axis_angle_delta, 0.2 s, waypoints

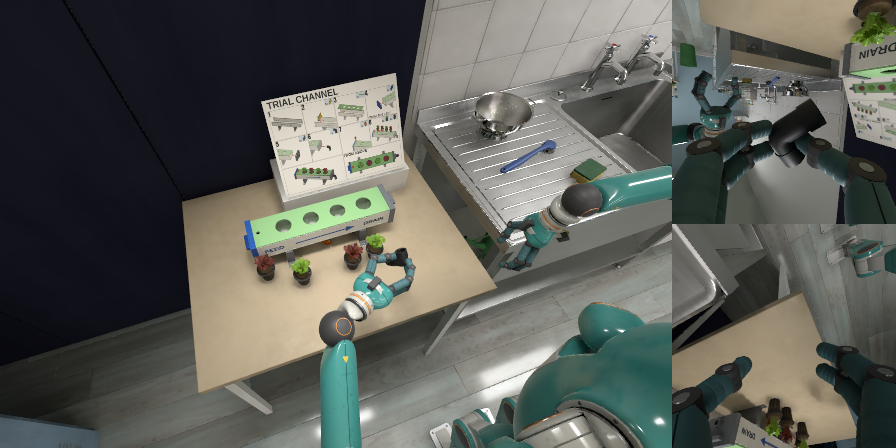R 411 -27 143, 12 30 -95, -92 39 0, 64, tips 0 -41 146, 12 40 147, -12 40 147. L 435 283 226, 51 -85 -17, 86 51 2, 20, tips 0 19 144, 12 -19 146, -12 -17 145. Base. Camera 99 537 933, 56 -16 -81, -31 -95 -2

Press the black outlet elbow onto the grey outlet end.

right position: 0.0 0.0 0.0; rotation: 0.51 -0.69 0.52 0.3; gripper: 6.3; thumb: 0.0 0.0 0.0; index: 0.0 0.0 0.0; middle: 0.0 0.1 0.0
left position: 3.1 -3.5 -0.3; rotation: -0.81 0.08 0.58 9.5; gripper: 0.6; thumb: 0.0 -3.5 -2.0; index: 0.0 3.3 -1.7; middle: 0.0 2.8 -1.4
base: 0.0 0.0 0.0
